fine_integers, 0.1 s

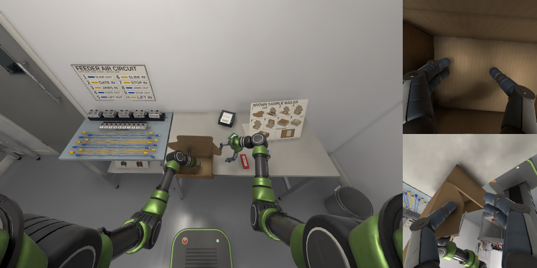R 556 -140 946, -12 50 -86, -69 -66 -29, 50, tips 0 -35 145, 12 32 147, -12 33 146. L 556 74 822, 33 2 -94, -6 -100 -4, 73, tips 0 46 145, 12 -44 147, -12 -46 146. Base. Head 0 52. Camera 105 -1 1736, 61 0 -79, 0 -100 0
55550,-14037,94600,-24851,9559,4190,5040,0,-3466,14522,1152,3245,14665,-1151,3324,14628,55642,7380,82151,-30652,957,-5165,7325,0,4581,14525,1151,-4357,14651,-1152,-4553,14626,0,0,0,-10,9092

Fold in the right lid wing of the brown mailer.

54635,-12873,94737,-24853,9491,4277,5014,0,-3453,14524,1151,3247,14642,-1151,3334,14621,55467,7458,80966,-30560,1001,-5066,7147,0,4771,14585,1152,-4393,14652,-1152,-3848,14720,-8,2,2,-26,9103
